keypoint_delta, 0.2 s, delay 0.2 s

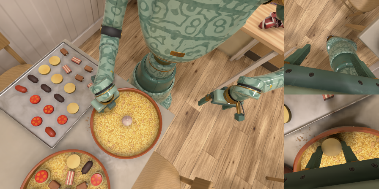R -54 708 203, 0 100 0, 70 0 72, 51. L 425 628 204, -1 100 1, -99 -1 12, 110. Base. Camera 1518, 14 93 35, 99 -15 0

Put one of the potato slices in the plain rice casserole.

R500502500490501489512501512 L500500500 B500500500
